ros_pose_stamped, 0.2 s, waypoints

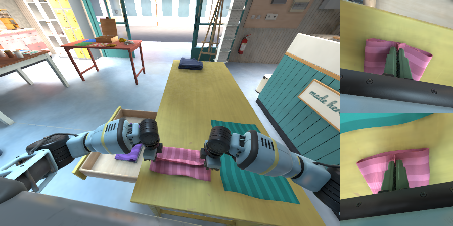R 421 -126 824, 0 0 -100, -100 -2 0, 3. L 418 128 825, 0 0 -100, 100 3 0, 3. Base. Head 9 43. Camera 171 12 1368, 72 11 -68, 15 -99 0
right_pose: {position: {x: 0.4213, y: -0.1261, z: 0.8244}, orientation: {x: 0.715, y: -0.700, z: 0.001, w: 0.002}}
right_gripper: {position: 0.0026}
left_pose: {position: {x: 0.4181, y: 0.1278, z: 0.8246}, orientation: {x: -0.697, y: -0.717, z: 0.003, w: 0.000}}
left_gripper: {position: 0.0028}
base: {forward: 0.0000, left: 0.0000, turn_left: 0.000}
head: {pan: 0.149, tilt: 0.749}

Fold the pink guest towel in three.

right_pose: {position: {x: 0.4224, y: -0.1269, z: 0.8234}, orientation: {x: 0.714, y: -0.700, z: 0.001, w: 0.002}}
right_gripper: {position: 0.0000}
left_pose: {position: {x: 0.4183, y: 0.1278, z: 0.8245}, orientation: {x: -0.698, y: -0.717, z: 0.003, w: 0.000}}
left_gripper: {position: 0.0053}
base: {forward: 0.0002, left: 0.0000, turn_left: 0.000}
